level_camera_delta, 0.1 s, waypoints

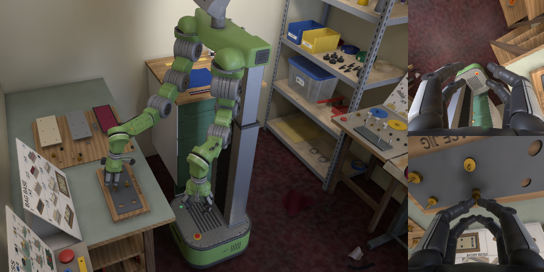R -367 1139 1153, -23 97 -6, 27 0 -96, 1, tips 19 -8 147, 18 9 147, -18 7 146, -18 -6 146. L 20 1086 976, 0 100 0, -99 0 11, 40, tips 18 28 147, 18 -28 146, -18 -28 146, -18 28 146. Base. Camera 2031, 3 60 80, 100 -4 0

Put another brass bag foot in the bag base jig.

R500507500500501501501t500506498i500493497m500496498r500504498 L500500500501500499501i500500500m500500500r500500500 B500500500
